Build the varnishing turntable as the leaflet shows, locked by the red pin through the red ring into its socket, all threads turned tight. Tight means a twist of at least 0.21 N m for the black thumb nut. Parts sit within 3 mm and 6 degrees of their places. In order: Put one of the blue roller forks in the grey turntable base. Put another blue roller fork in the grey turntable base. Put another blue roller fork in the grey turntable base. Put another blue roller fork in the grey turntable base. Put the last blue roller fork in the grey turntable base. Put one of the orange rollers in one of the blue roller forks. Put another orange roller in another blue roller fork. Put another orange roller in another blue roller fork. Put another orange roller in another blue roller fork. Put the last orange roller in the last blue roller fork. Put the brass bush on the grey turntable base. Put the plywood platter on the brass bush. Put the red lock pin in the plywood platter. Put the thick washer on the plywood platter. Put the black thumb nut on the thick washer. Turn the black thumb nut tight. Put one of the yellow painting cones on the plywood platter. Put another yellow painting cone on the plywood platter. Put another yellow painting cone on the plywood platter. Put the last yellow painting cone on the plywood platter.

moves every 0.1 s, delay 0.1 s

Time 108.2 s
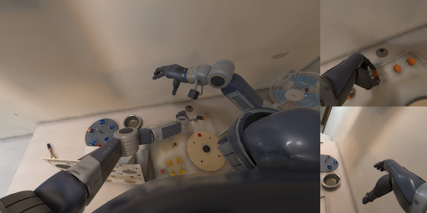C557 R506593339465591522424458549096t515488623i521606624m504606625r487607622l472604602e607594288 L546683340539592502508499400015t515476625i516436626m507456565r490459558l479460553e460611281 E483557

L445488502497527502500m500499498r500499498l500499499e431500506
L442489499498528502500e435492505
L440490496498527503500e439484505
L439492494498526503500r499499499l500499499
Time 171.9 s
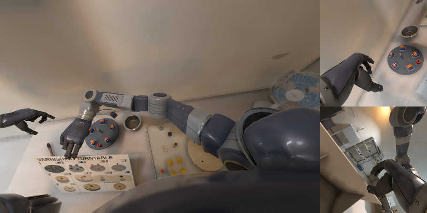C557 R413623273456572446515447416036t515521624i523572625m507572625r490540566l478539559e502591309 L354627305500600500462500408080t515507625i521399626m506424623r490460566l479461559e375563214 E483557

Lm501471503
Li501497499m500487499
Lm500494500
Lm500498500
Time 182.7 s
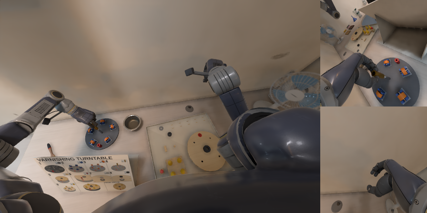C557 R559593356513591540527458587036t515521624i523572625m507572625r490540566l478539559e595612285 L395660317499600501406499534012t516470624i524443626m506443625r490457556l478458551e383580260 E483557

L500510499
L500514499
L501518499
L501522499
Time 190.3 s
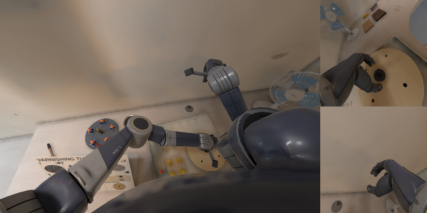C557 R558593356513591540527458587036t515521624i523572625m507572625r490540566l478539559e594612285 L578679287500600500403500475068t515495624i523412625m506412625r490460566l479461559e482593285 E483557

Le512481504
Le512481503
L499499499e511482501
Le507489500
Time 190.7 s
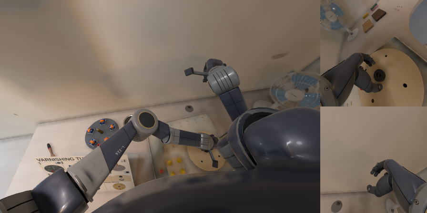C557 R558593356513591540527458587036t515521624i523572625m507572625r490540566l478539559e594611286 L578678287500600500403500475068t515495624i523412625m506412625r490460566l479461559e486585287 E483557

hold
hold
hold
L498505499t500495500i500507500m500505500
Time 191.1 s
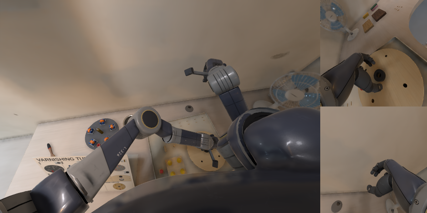C557 R558593356513591540527458587036t515521624i523572625m507572625r490540566l478539559e594611286 L578678287500600500403500475068t515495624i523412625m506412625r490460566l479461559e487584287 E483557

L497510499
L497512498t500495500i500506500m500505500
L498512499501500500500t500496500i500505500m500505500
L499510499t500496500i500505500m500505500
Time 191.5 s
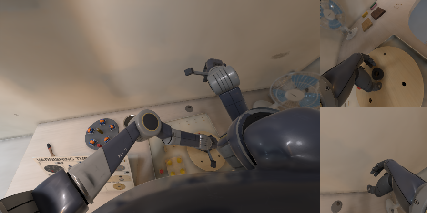C557 R558593356513591540527458587036t515521624i523572625m507572625r490540566l478539559e594611286 L577683287500600500403500475055t516489624i523420625m506418625r490460566l479461559e487588285 E483557

L500506499t499496500i500504500m500505500
L500503498t499496500i500504500m500505500
Lt500496500i500504500m500505500
Lt500496500i500504500m500505500
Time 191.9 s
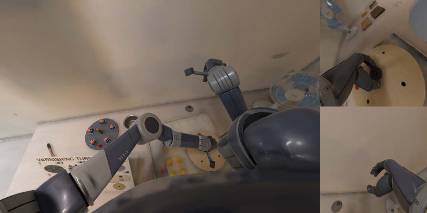C557 R558593356513591540527458587036t515521624i523572625m507572625r490540566l478539559e594611286 L577685287500600500403500475044t515484624i523426625m506425625r490460566l479461559e488589284 E483557

Lt500495500i500504500m500505500
Lt500495500i500499500m500505500
Lt500495500m501500500
Lt501495499i500502500m500502499
Lt501484497i500508499m500507498r500500498l500500498
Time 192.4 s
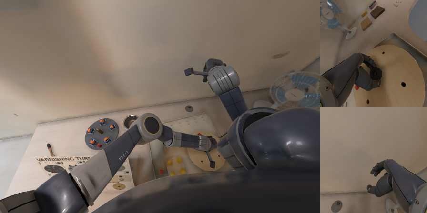C557 R558593356513591540527458587036t515521624i523572625m507572625r490540566l478539559e594611286 L577685287500600500403500475040t515481625i523426625m507427625r490460566l479461559e488589284 E483557

Lt502474493i499513497m499513495r500500497
Lt502472492i499514497m499515495r500500497l501500497
L499500499t503472492i498515497m499515495r500500497
Lr500500497l501499498
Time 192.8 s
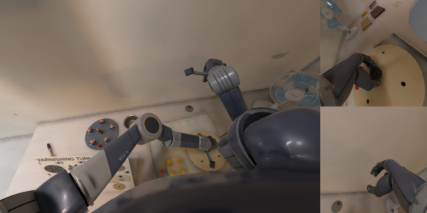C557 R558593356513591540527458587036t515521624i523572625m507572625r490540566l478539559e594611286 L577685287500600500403500475036t515479624i524428625m506428625r490460562l479461556e488589284 E483557

Lr500500497l500500498
Lt503472492r500500497l500500498
L498499499
L498495499500500500500r500499498l500499498
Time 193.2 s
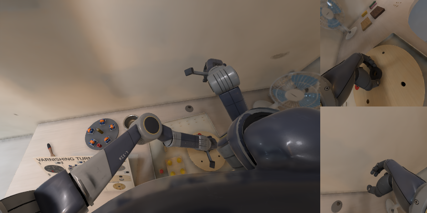C557 R558593356513591540527458587036t515521624i523572625m507572625r490540566l478539559e594611286 L577685287500600500403500476036t514479624i523428625m506429625r490460559l479460554e488589284 E483557

L498490500
L493486505500496500500
L485485511500491500500r500499498l500499498e490485514
L476485517500487501500
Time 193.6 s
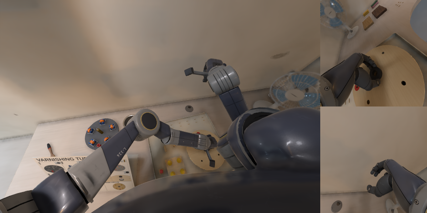C557 R558593356513591540527458587036t515521624i523572625m507572625r490540566l478539559e593611286 L574681290500600500405500469036t515479624i523428625m505429625r490459557l478459552e484585288 E483557

L469487521500484501500
L465489523499481501500r499498499
L462490524499480501500e468499514
L460490523499480501500e469499512
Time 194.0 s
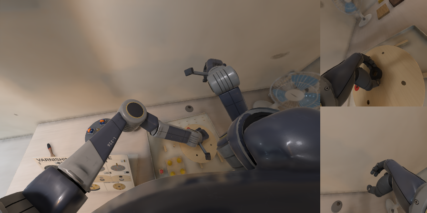C557 R558593356513591540527458587036t515521624i523572625m507572625r490540566l478539559e594611285 L559677300499600499416498445036t515479624i523428625m505429625r490457556l478459551e471584295 E483557

L459490522500480501500e469496511
L459491521499480501500
L458492520499480502500
L457492519499481502500
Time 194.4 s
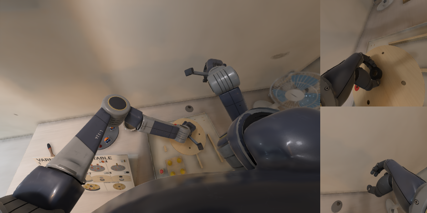C557 R558593356513591540527458587036t515521624i523572625m507572625r490540566l478539559e594611285 L542673310498600497437496423036t515479624i523428625m505429625r490457556l478459551e457583299 E483557

L457492518499481501500e470496504
L456492517499480501500e471494503
L456492515499480501500e471496501
L455492514499481501500e470497499
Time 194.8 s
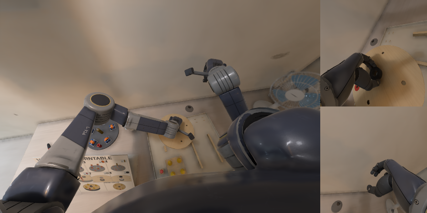C557 R558593356513591540527458587036t515521624i523572625m507572625r490540566l478539559e594611285 L523670318498600495462495407036t515479624i523428625m505429625r490457556l478459551e443582300 E483557

L454492513499481501500e469498497
L454492512499480501500e470497496
L454492510499480501500e471496495
L454492509499481501500e471496494
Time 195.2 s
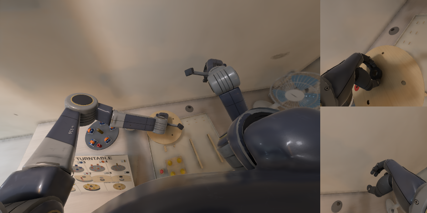C557 R558593356513591540527458587036t515521624i523572625m507572625r490540566l478539559e594612285 L500667324499600493495493400036t515479624i523428625m505429625r490457556l478459551e429581298 E483557

L454493508499481500500e471496492
L453493507499480500500t501472492m501513496e472496491
L453492506499480500500e471496489
L453493504498480500500e473497488
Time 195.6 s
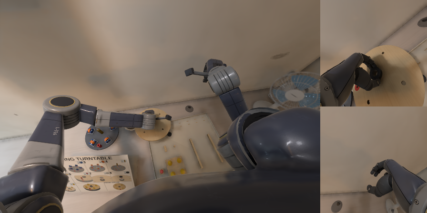C557 R558593356513591540527458587036t515521624i523572625m507572625r490540566l478539559e594612285 L483665327502600492521491403036t514479624i523428625m507429625r490457556l478459551e416579294 E483557

L453493503498480500500e474496487
L453493502499480500500e475496486
L453493500499480500500e476496485
L453493499499480500500e477496484
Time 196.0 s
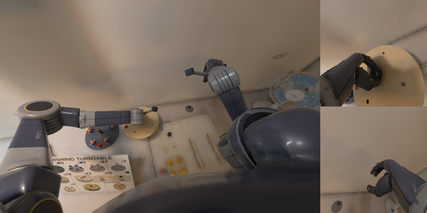C557 R558593356513591540527458587036t515521624i523572625m507572625r490540566l478539559e594612285 L463663328505599490549489414036t514479624i524428625m507429625r490457556l478459551e405578287 E483557

L453493498499479500500e476496482
L453494497499479500500e478498481
L454495496499479499500e479496481
L454494494499479499500e480496480
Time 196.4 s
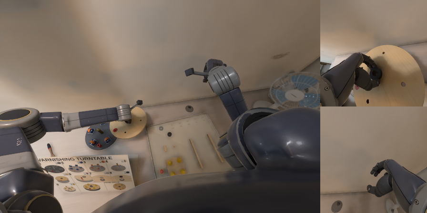C557 R558593356513591540527458587036t515521624i523572625m507572625r490540566l478539559e594612285 L443661328509599491574487434036t514479624i524428625m507429625r490457556l478459551e395576279 E483557

L454494493499479500500t504472492m499514495e482497480
L455495493500479500500e483498479
L456496492500478499500e484498479
L456496490499478499500e486498480
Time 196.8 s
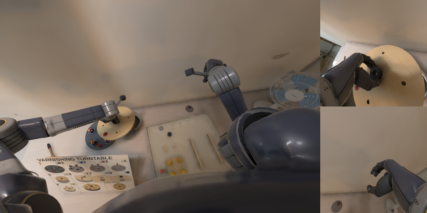C557 R559593356513591540527458587036t515521624i523572625m507572625r490540566l478539559e594612285 L423659325513599494591486461036t515479624i523428625m506429625r490457556l478459551e387576269 E483557

L456496489499478499500e487499479
L457498489500478499500e489500480
L458500488500478499500e491502481
L460502487500478499500e492502482
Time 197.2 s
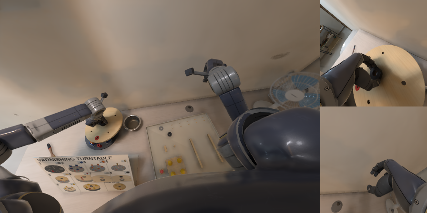C557 R559593356513591540527458587036t515521624i523572625m507572625r490540566l478539559e595612285 L404659321516599498598484493036t515479624i523428625m506429625r490457556l478459551e381576260 E483557

L463506487500479499500e495505485
L473514491500485500500e499510491
L485520494500491500500e503513498
L495520497500496500500e504511502
